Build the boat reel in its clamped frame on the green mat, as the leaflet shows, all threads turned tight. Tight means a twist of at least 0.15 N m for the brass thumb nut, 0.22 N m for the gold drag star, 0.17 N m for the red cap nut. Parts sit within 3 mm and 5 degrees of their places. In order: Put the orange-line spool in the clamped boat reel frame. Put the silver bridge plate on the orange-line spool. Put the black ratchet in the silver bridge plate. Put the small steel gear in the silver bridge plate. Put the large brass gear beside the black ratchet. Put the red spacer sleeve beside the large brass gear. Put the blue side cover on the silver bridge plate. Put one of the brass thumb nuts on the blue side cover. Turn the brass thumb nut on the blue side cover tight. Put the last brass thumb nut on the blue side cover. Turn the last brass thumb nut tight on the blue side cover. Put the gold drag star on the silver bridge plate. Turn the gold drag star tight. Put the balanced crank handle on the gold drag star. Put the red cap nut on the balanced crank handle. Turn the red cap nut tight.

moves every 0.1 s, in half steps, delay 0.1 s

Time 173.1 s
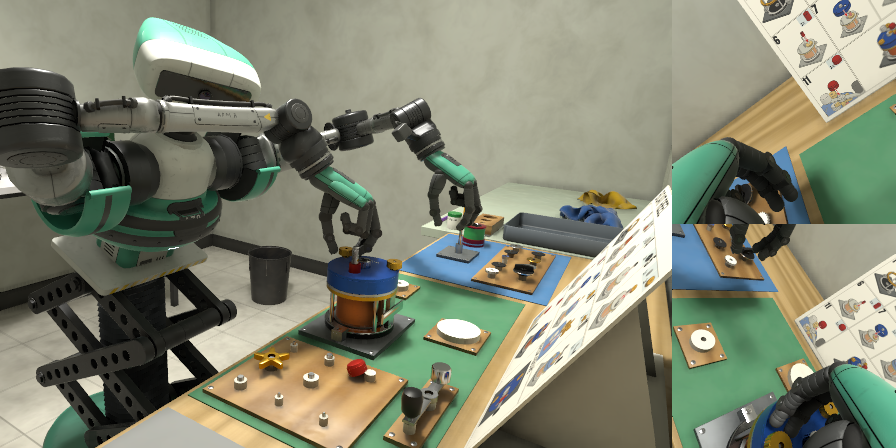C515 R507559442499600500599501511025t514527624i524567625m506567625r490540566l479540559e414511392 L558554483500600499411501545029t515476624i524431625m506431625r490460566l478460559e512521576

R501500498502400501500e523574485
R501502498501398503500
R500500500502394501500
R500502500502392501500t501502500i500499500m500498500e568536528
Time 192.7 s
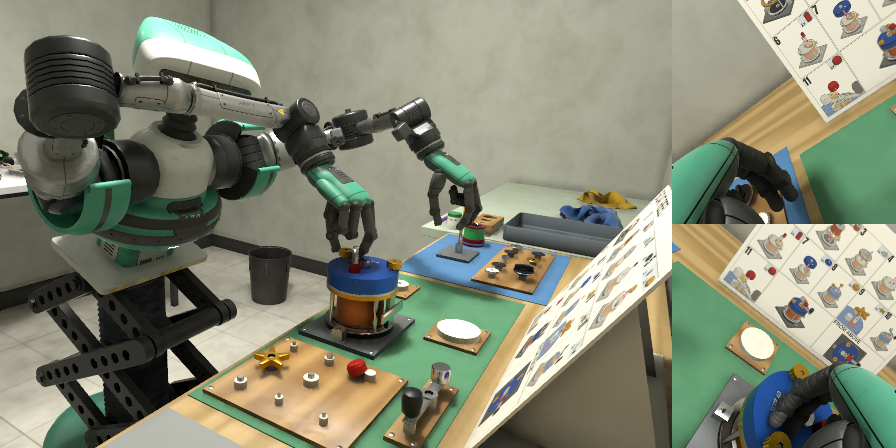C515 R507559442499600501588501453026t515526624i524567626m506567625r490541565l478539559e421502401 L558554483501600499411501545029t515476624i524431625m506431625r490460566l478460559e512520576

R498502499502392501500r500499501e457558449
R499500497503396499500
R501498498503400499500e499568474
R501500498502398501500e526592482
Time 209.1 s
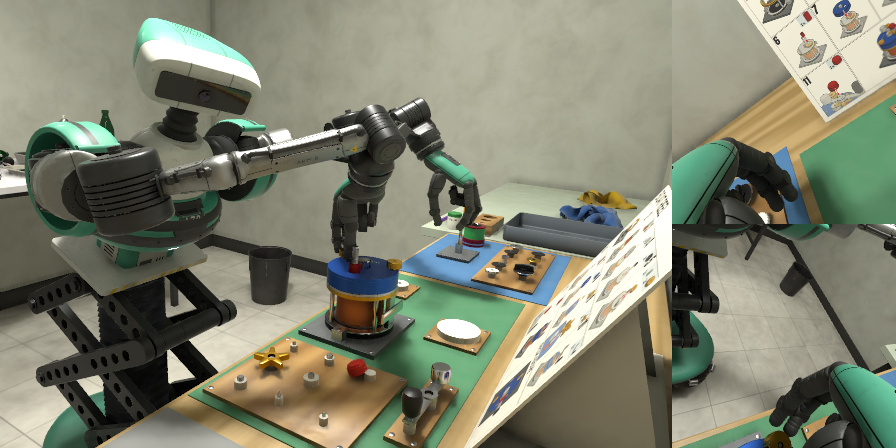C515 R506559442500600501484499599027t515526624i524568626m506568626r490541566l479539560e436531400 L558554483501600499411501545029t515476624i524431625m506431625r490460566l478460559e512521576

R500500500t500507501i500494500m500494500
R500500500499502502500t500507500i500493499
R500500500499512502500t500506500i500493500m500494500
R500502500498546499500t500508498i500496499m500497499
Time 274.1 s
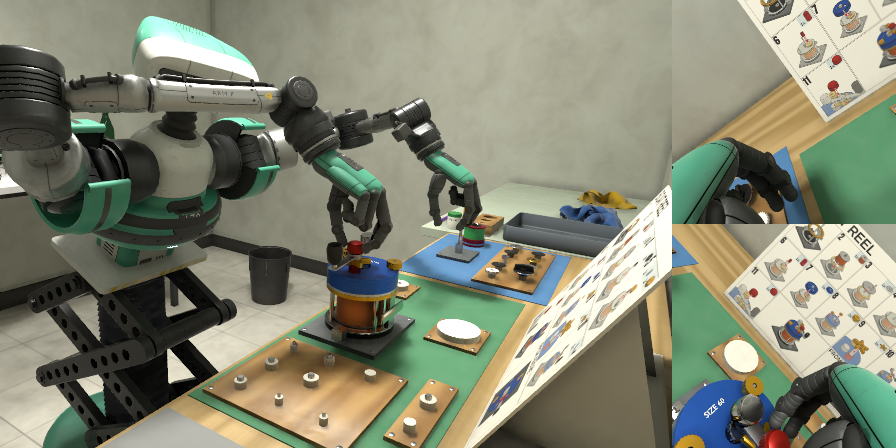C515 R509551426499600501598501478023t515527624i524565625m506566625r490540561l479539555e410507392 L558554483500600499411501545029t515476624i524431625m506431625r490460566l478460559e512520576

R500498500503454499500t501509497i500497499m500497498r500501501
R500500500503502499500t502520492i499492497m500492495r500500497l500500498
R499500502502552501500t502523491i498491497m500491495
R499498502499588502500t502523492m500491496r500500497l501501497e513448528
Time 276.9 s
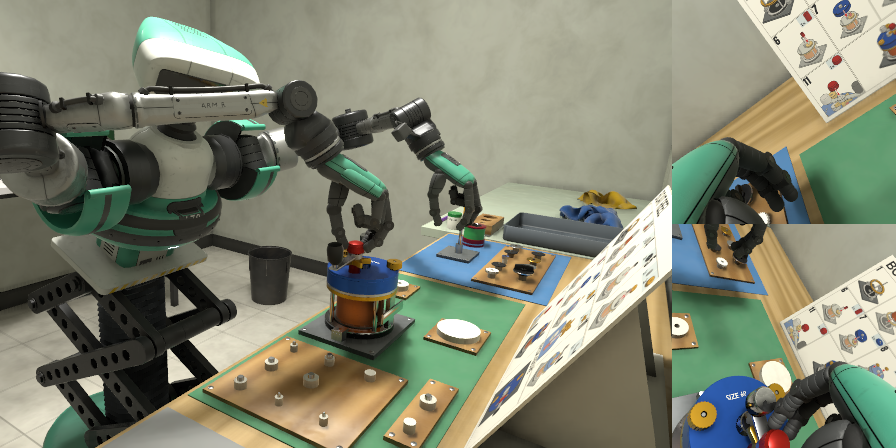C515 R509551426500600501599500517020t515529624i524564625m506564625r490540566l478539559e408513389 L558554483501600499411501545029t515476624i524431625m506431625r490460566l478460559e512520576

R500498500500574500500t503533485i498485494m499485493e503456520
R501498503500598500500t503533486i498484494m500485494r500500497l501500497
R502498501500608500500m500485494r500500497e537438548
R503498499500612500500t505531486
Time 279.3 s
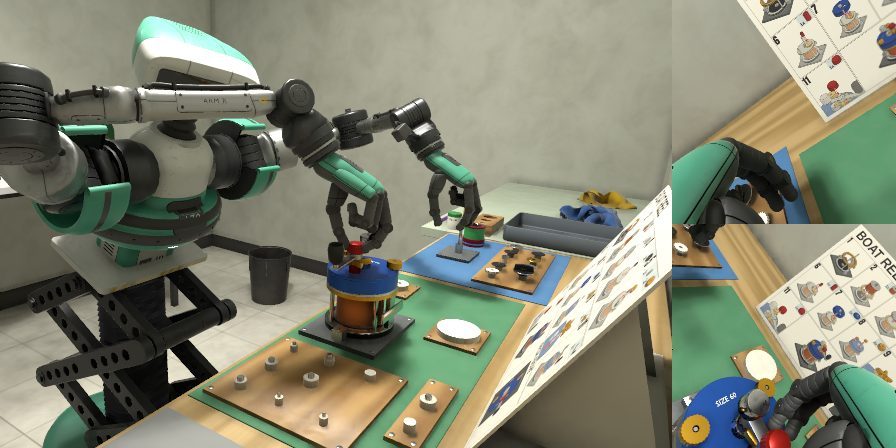C515 R509551426500600502599500483016t513532623i524562624m506563624r490540563l479539557e409508391 L558554483501600499411501545029t515476624i524431625m506431625r490460566l478460559e512520576

R503498499499614502500t506530488r500500497l500500498e563448565
R501498498499614502500t506527489i497486495m500486494r500500497l500500498
R501498498497614501500t507525491i497488496m500488495l500501498e576472576
R501500498497606501500t504518494i497491497m500491496l500500499
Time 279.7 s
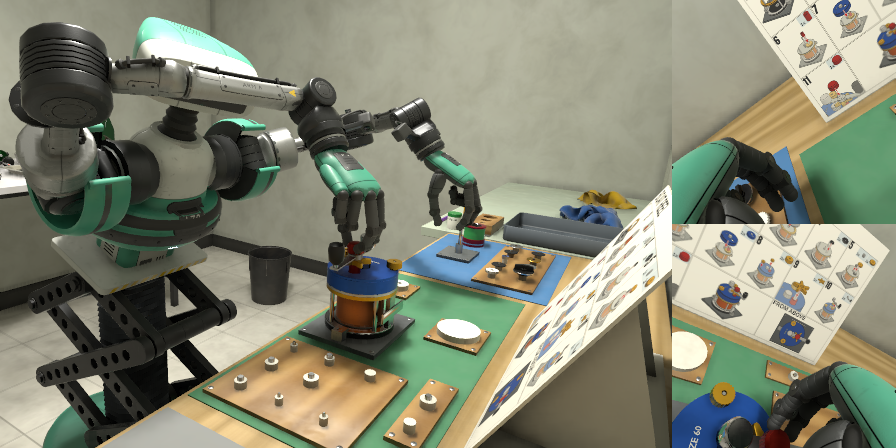C515 R509551426500600503554502416016t513532623i525562625m506563625r491540560l479540554e421498404 L558554483501600499411501545029t515476624i524431625m506431625r490460566l478460559e512520576

R501498498497570501500t501507498i499497499m501498499r500500501
R499498497498524499500t499500500i501500500m500501500l500499501
R499500497500462500500t499499500i501501500m500502500l500500501e474494479
R498500499500410500500i500502500m500502500
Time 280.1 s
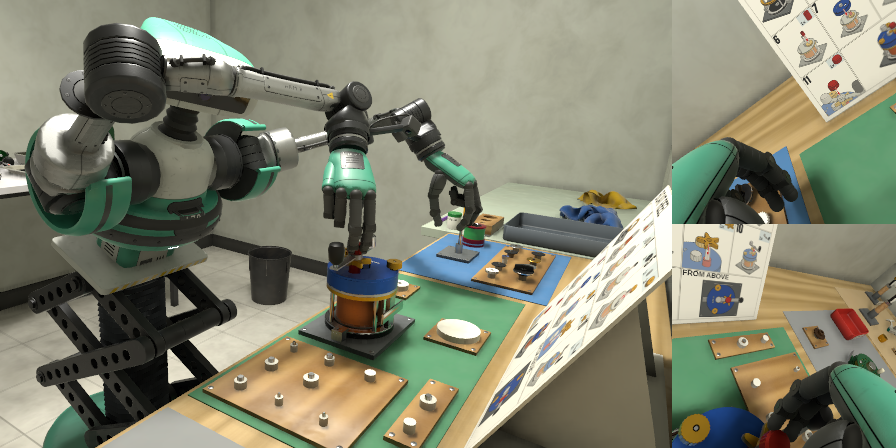C515 R509551426501600502506502400018t513530624i525562625m506563625r491540560l479539553e431497413 L558554483500600499411501545029t515476624i524431625m506431625r490460566l478460559e512520576

R497500501500388500500t500499499i500503500m500503500
R497500501501384498500e421532425
R500500500501382498500
R499498502501382498500t502501501i499499501m501498501r499501506l500499506
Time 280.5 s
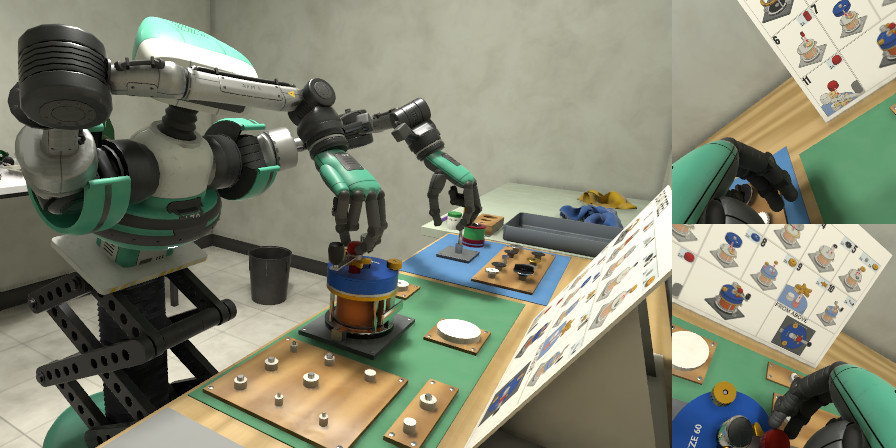C515 R509552426500600502572501431023t513528623i525565625m506566625r491540560l479540554e417500400 L558554483500600499411501545029t515476624i524431625m506431625r490460566l478460559e512520576

R500498500501388498500t502502502i499497501m501496501e460560453
R500500500501396498500t502502501i499496500
R500498500501430498500t501502500i499498499m500498499
R500498500501478498500t501514496i498493498m499493497r500500499l501501499
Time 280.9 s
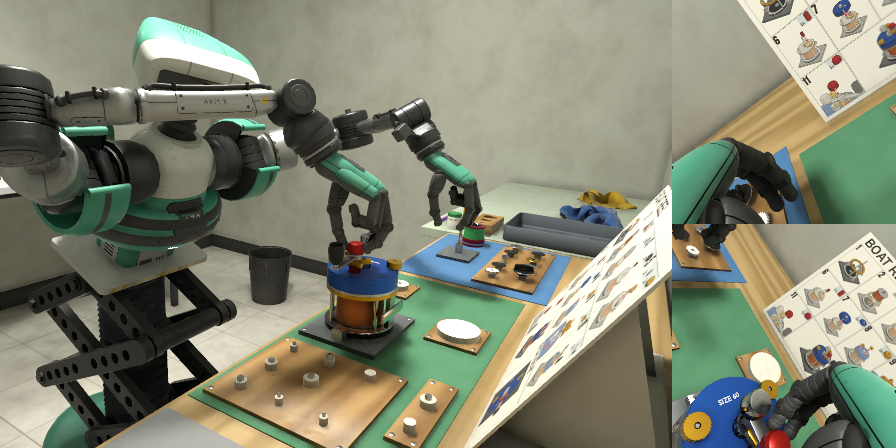C515 R509551426499600501600500508021t515528625i524564626m507564626r490540566l478539560e409512389 L558554483501600499411501545029t515476624i524431625m506431625r490460566l478460559e512520576

R497498501500530500500t502525490i498488496m499488494r500500497l501500497e495480507
R497498501502574501500t502527490i498488496m499488495l501501497
R500498500500598500500t502517494i499492497m500492496r500500497e519444533
R500498500500608500500t502518494i498490497m500490496r500500497l501501497
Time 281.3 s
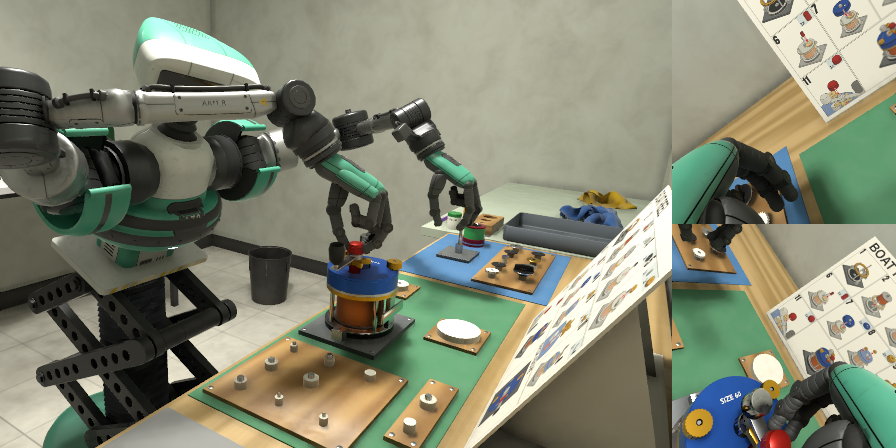C515 R509552426500600502600501492017t514531624i524562625m506563625r490540564l479539557e409510390 L558554483500600499411501545029t515476624i524431625m506431625r490460566l478460559e512520576

R500498500500612500500t502520493e556444560
R500498500500614500500t502521492i498489496m500489495r500500497
R501498498497614501500t502520493m500490496r500501497l500500498e576464576
R501498498499612502500t502519493l500500498
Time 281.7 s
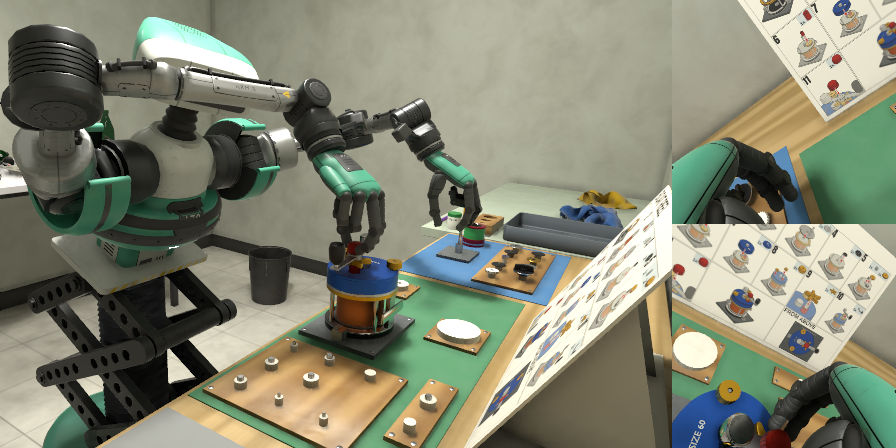C515 R509552426501600502562502422017t514531624i524562625m506563625r490540561l479540555e419499402 L558554483500600499411501545029t515476624i524431625m506431625r490460566l478460559e512520576

R498496499499588502500t501511497i499495499m500495498r500500499l500500499
R498496499499548502500t500501500i500501500m500501500r500499502l500500501
R498496499500518500500t501500500i500502500m500501500e511496517
Rt501499500i500502500m500502500
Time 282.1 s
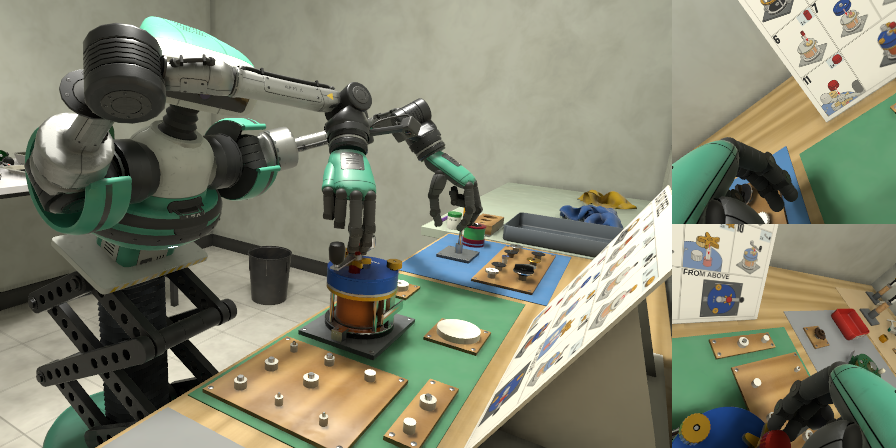C515 R509551426500600502504502400019t514529624i524562625m506563625r490541559l479540553e432497413 L558554483500600499411501545029t515476624i524431625m506431625r490460566l478460559e512520576

Rt500499499i500503500m500502500
Rm500503500
hold
hold
hold
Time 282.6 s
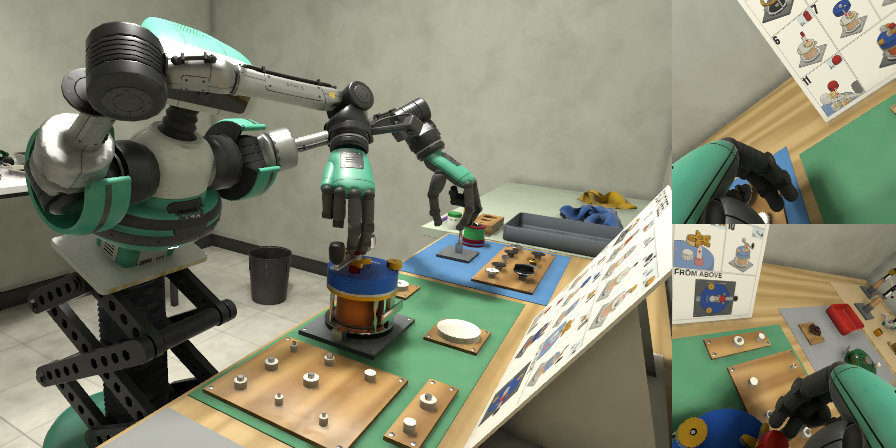C515 R509551426501600502502502400025t514527623i524566625m506567625r490540561l478540554e432496414 L558554483500600499411501545029t515476624i524431625m506431625r490460566l478460559e512520576

R498502499
hold
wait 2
R499498502498450499500
R501498503498402499500t501500501e437502440
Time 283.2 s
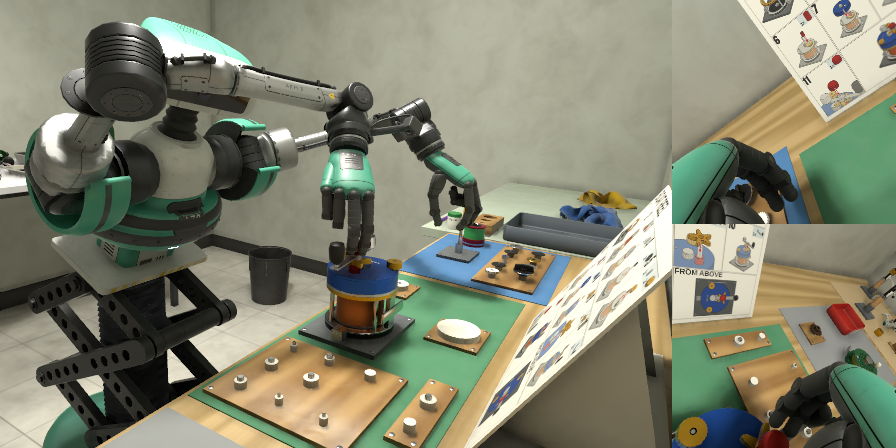C515 R509551426501600502502502400025t514527623i524566625m506567625r490540561l478540554e432496414 L558554483500600499411501545029t515476624i524431625m506431625r490460566l478460559e512520576

R497498501500384500500i500501500r500500501l501500501
R497498501500382500500r500500502l501499502e420530424
R497500501501382498500t500499500r500500503l501499503
R499500502503384499500t500502500i500498500m500498500r500500505l500499504
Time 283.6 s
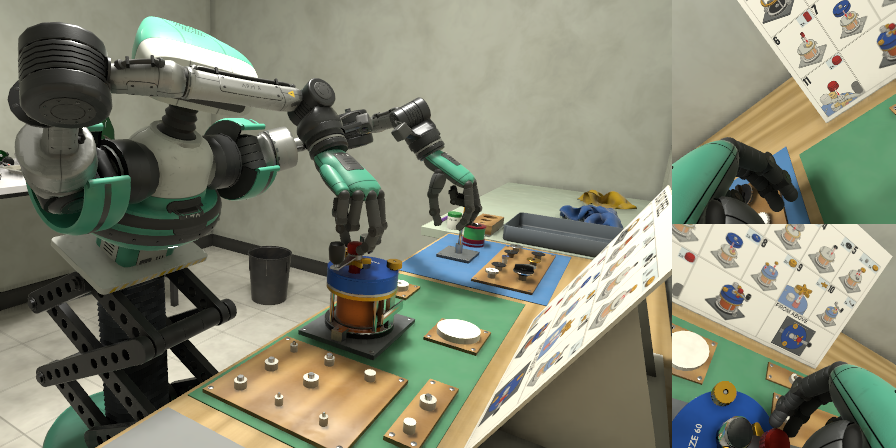C515 R509552426499600501573501432025t515527624i524567625m506567625r490540561l479540555e417499400 L558554483501600499411501545029t515476624i524431625m506431625r490460566l478460559e512520576

R500500500501390498500t500505500i500496500m500495500e458558452
R501498498501396498500t500505500l500500502
R500496500501430498500t500501500i499500500m500499500
R500500500503476499500t501514495i499495498m500494497r500500498l500500499
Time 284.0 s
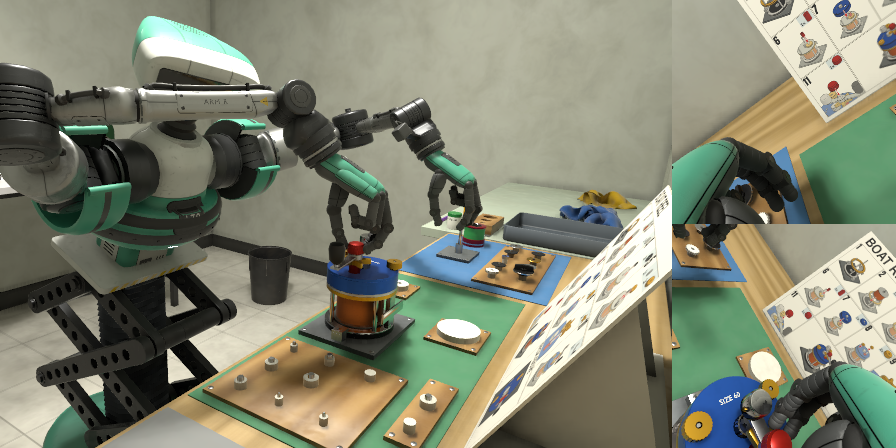C515 R509551426499600500600501507021t515529625i524564625m506565626r490540566l479539559e409511389 L558554483501600499411501545029t515476624i524431625m506431625r490460566l478460559e512520576

R500500500503530499500t503527489i498489496m499489494r500500497l501500497
R499498502500574500500t504532486i498486495m499486493e503456520
R499496502500598500500t504532486i498486495m499485493r500500497l501501497
R502496501500608500500t504532486i498484495m500484493r500500497l501500497e539438549
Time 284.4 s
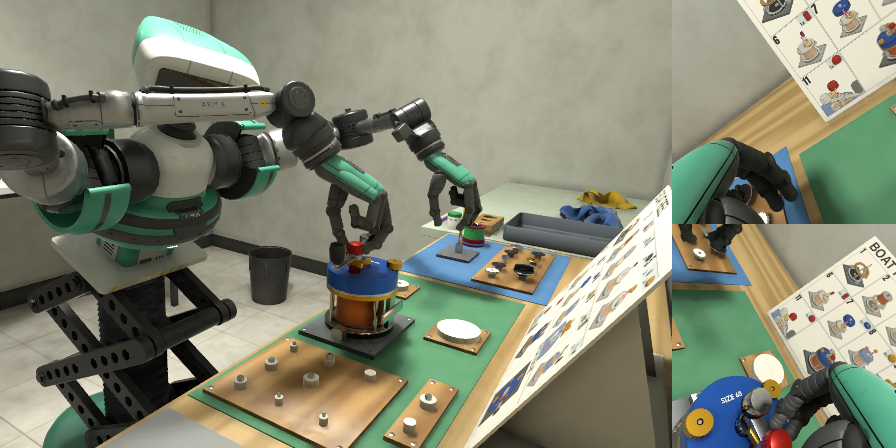C515 R509552426500600502600501493017t515532623i523563624m506564624r490540564l479539557e409509390 L558554483501600499411501545029t515476624i524431625m506431625r490460566l478460559e512520576

R500496500498612499500
R501496498497614501500t503531486i498485495r500500497l500500498e569452571
R501496498497614501500t503528488i497487495m499486494l500500498
R501496498497614501500t502524490i497490496m499489495r500501497e577480579
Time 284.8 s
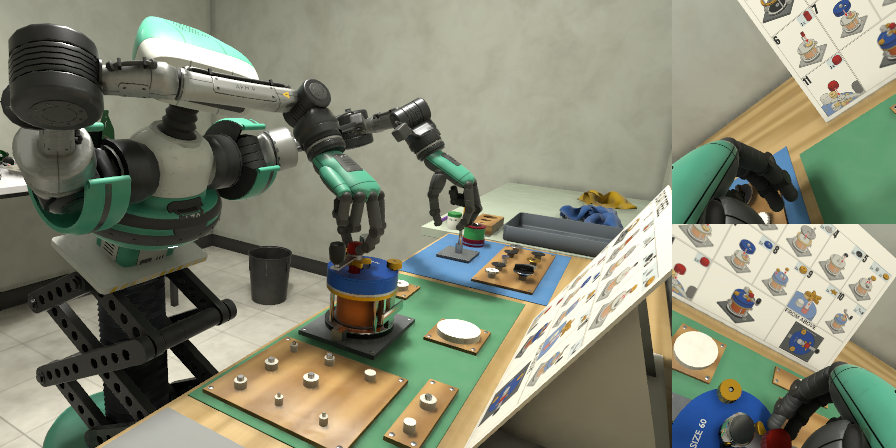C515 R509552426500600502562502422016t515532624i525562625m507563625r490540561l479539554e419498402 L558554483501600499411501545029t515476624i524431625m506431625r490460566l478460559e512520576

R498496499497590501500t501513496i499495498m500494498r500500499
R498496499498548499500t500501500i501500500m501500500r500500501l500500501
R498496499500490500500t500499500i501500500m501501500
R498498499500430500500t500499500i500501500m500501500e454498457
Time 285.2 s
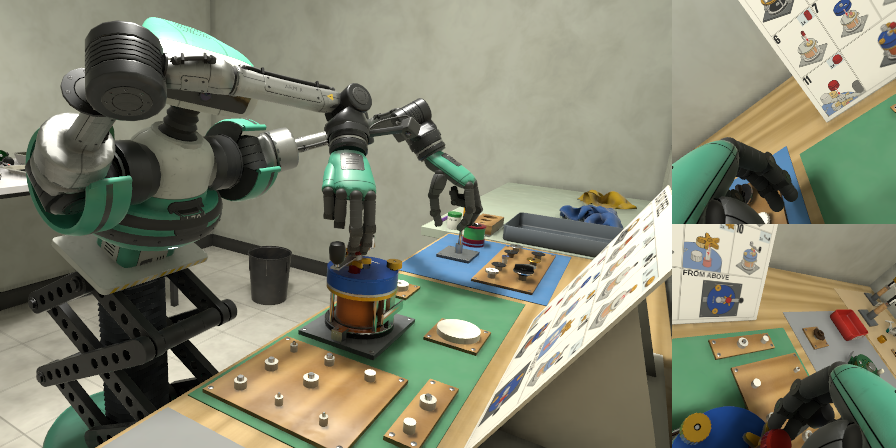C515 R510552426501600501504501400018t515531624i524563625m507564625r491540559l479539553e432496414 L558554483500600499411501545029t515476624i524431625m506431625r490460566l478460559e512520576

R498498499500396500500t500499499i500502500m500502499r500500501
R497500501500384500500t500499499i500503500m500503499e422524423
R497502501502382501500t500499499m500502500
R499500502502382501500t500499500i500501500m500500501e432554431
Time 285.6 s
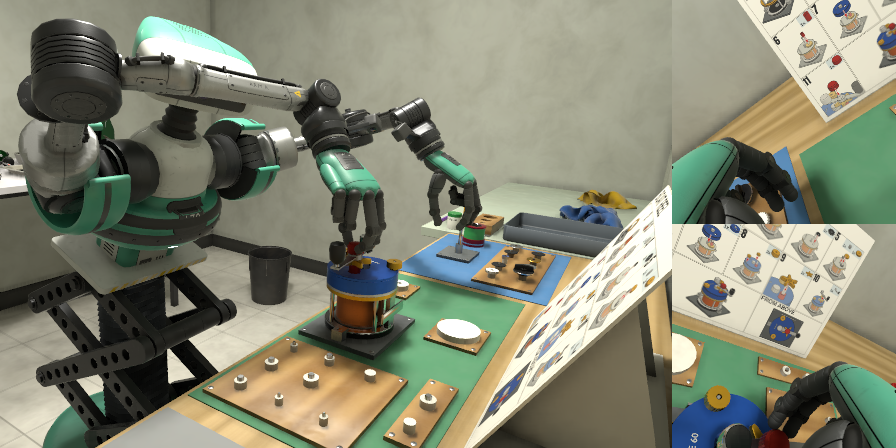C515 R509551426500600501564501423023t515528624i525565625m507566624r491540560l479539554e419498402 L558554483500600499411501545029t515476624i524431625m506431625r490460566l478460559e512520576

R500500500501384498500t500502501i499497501m499497501r499500506l500500506
R500500500501390496500m499496500e464556459
R498500499501410496500i499496500m499495500
R500498500501452498500i499498500m500499500l500500501
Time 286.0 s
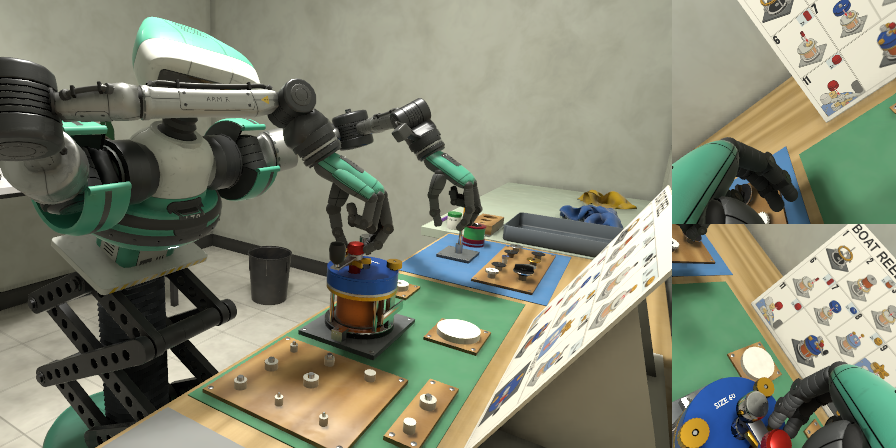C515 R509552426499600501600501498022t515528624i524564626m506565625r490540565l479539558e408510390 L558554483500600499411501545029t515476624i524431625m506431625r490460566l478460559e512520576

R500498500503502499500t501515495i499492497m500494497r500501498l500500498
R499498502502552501500t502527489i498487495m500489494r500500497l501500497
R499498502500588500500t503528489i498486495m499488495
R499496502498604499500m499487495r500500497l501501497e529438543
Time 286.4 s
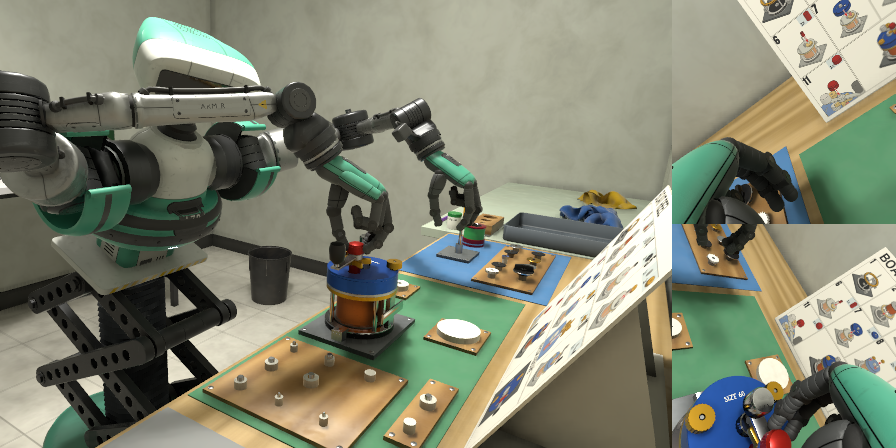C515 R509552426500600502600500501017t515531624i524562625m506563624r490540565l478539558e408511390 L558554483500600499411501545029t515476624i524431625m506431625r490460566l478460559e512520576

R500496500500610500500t504527490i497486495r500500497
R500496500500612500500t503525490l500500498e562446567
R500496500497614501500t503524491i498487495m500488495r500500497l500500498
R500496500497614501500t502521492i498488496m500490496l500500498e577472579
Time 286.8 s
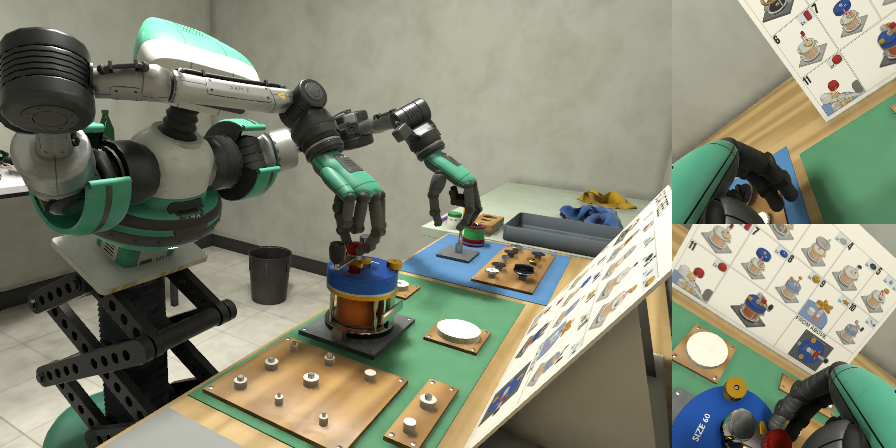C515 R509552426500600502570501429017t515531624i523562625m505563625r490540561l479540555e417499400 L558554483500600499411501545029t515476624i524431625m506431625r490460566l478460559e512520576

R498496499498604499500t501515495i499492497m500493497
R498496499498568499500t500505498i499497499m500498499r500500501l500500501
R498496499500522500500t500499500i500501500m500501500
R498496499502460501500i499502500m500501500e472494477
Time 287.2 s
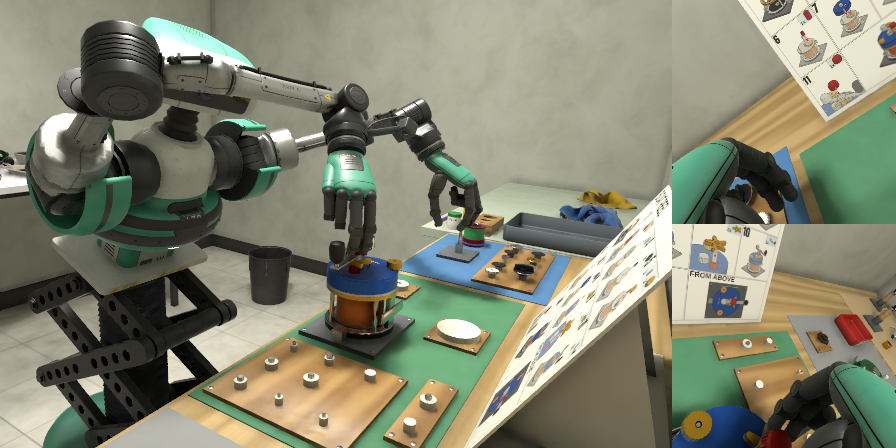C515 R510552426500600501506501400018t515530624i524562625m505563625r490540559l478540553e431496414 L558554483500600499411501545029t515476624i524431625m506431625r490460566l478460559e512520576

R498498499502410501500t500499500i500502500m500502500
R497498501500386500500t500499500i500503500m500502500e423516426
R497502501500382500500t500498500m500503500
R499502502501382498500m500501500e427548427
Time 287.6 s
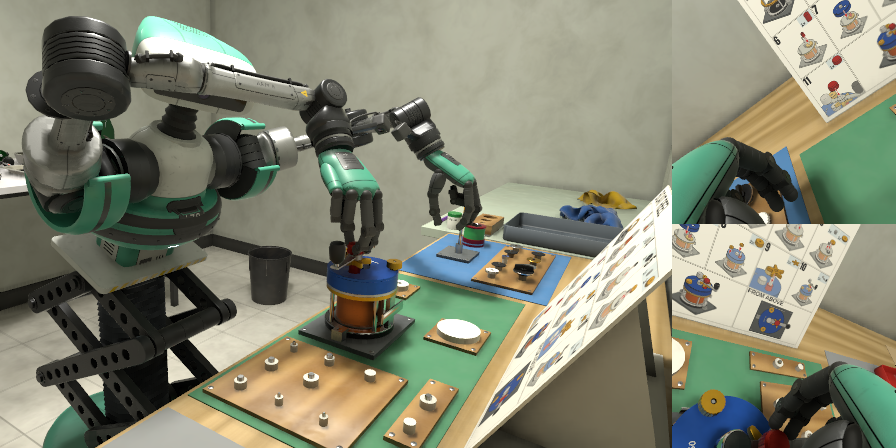C515 R509551426500600501556501417022t516528624i524565625m505565625r490540561l478540555e421497404 L558554483501600499411501545029t515476624i524431625m506431625r490460566l478460559e512520576

R499500502501382498500t499502500i500498500m501498500r500500505l501499505
R497500501501388498500t500504500i500496500m501496500
R498500499503394499500i500496500m501496500e476558463
R501500498503430497500t500504499i500499499m500498499
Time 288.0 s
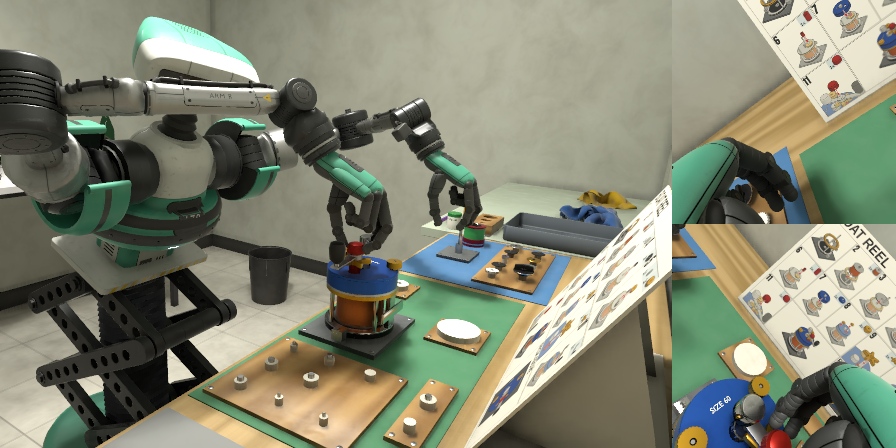C515 R509552426499600501599501488022t515529624i524565625m506565625r490540564l479539558e409508391 L558554483501600499411501545029t515476624i524431625m506431625r490460566l478460559e512520576

R500498500501476496500t501517494i499493497m499492496r500501498l500501498
R499500502500528500500t502529488i498488495m499488494r500500497
R499498502500574500500t501523492i498491498m500490496l501500497e505458521
R500498500500598500500t502522492i498490497m500489496r500500497l501500498
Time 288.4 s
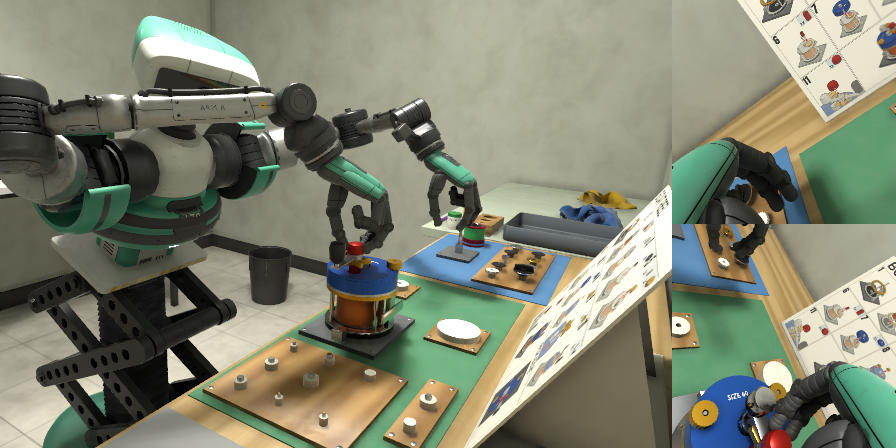C515 R509552426500600501600500509017t516531623i524562624m506563624r490540564l479540558e408512389 L558554483500600499411501545029t515476624i524431625m506431625r490460566l478460559e512520576

R500498500500608500500t502525491i498489497m500487495r500500497l501501498e539440549
R500498500498612499500t503528488i498487495m499486493l500500498
R501496498498614499500t503530487i498486495m499485493r500500497l500500498
R501496498499612502500t503528489i498487496m499486494l500500498e581484563
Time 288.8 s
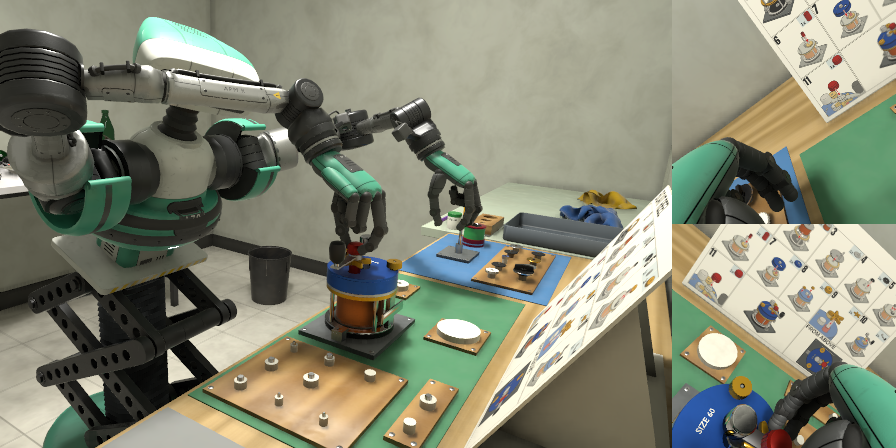C515 R509552426500600502577501436017t515532624i524562625m506564625r490540561l479540555e415500399 L558554483501600499411501545029t515476624i524431625m506431625r490460566l478460559e512520576

R501496498499612502500t502526489i498488496r500501497l500501498e581492569
R498496499498590499500t501514495i499494498m500494497r500500499l500500499e559490563
R496496499498548499500t500501500i500501500m500501500r500500501l500500501
R496496499500516500500t500499500i500501500
